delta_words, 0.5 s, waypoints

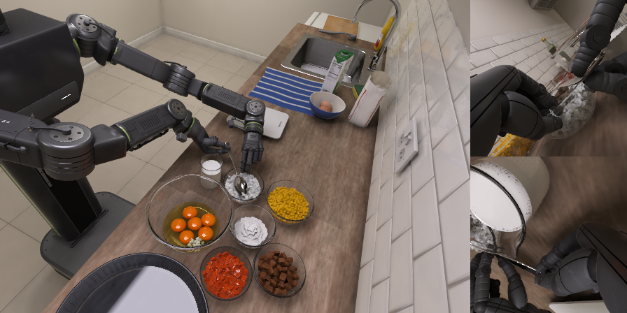R 32 593 592, 99 7 -8, -6 99 10, 0, tips 13 33 104, 19 43 105, 5 43 105, -9 36 47, -18 35 43. L 93 617 532, -5 79 -61, 8 61 79, 0, tips 13 -33 104, 21 -45 106, 5 -46 105, -9 -36 47, -18 -35 43. Camera 664, 7 73 68, 100 -10 0

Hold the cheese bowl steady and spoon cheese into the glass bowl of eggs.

R left 9 up 8 away 6 tipnear 14 ccw 3 tipright 5t503519492i497486493m500497499r500499500l500500500 L right 0 close 1t501491497i498507498m500505498r500501500l500500500
